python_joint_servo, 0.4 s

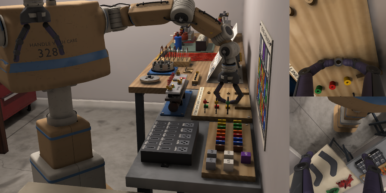R joints 156 19 -112 116 -62 56 99, 278 -153 1175, 0 0 -100, 0 100 0, 126, tips 0 -74 146, 0 74 147. L joints 104 32 137 63 43 32 9, 369 615 858, 0 0 -100, 92 38 0, 18, tips 0 20 129, 0 -15 130. Torso joints 514. Base. Camera 1426 -536 1403, -79 53 -31, 57 82 -3
right.servo_j([2.731, 0.330, -1.959, 2.021, -1.074, 0.969, 1.728])
right.gripper.move(0.126)
right.move_thumb(0.000, -0.074, 0.146)
right.move_index(0.000, 0.074, 0.147)
left.servo_j([1.819, 0.551, 2.395, 1.093, 0.749, 0.564, 0.156])
left.gripper.move(0.018)
left.move_thumb(0.000, 0.020, 0.129)
left.move_index(0.000, -0.015, 0.130)
torso.move(0.514)
base.move(0.000, 0.000, 0.000)

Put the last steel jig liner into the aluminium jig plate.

right.servo_j([2.729, 0.332, -1.958, 2.025, -1.073, 0.966, 1.729])
left.servo_j([1.842, 0.526, 2.321, 1.108, 0.822, 0.553, 0.195])
left.gripper.move(0.001)
left.move_thumb(0.000, 0.012, 0.126)
left.move_index(0.000, -0.005, 0.124)
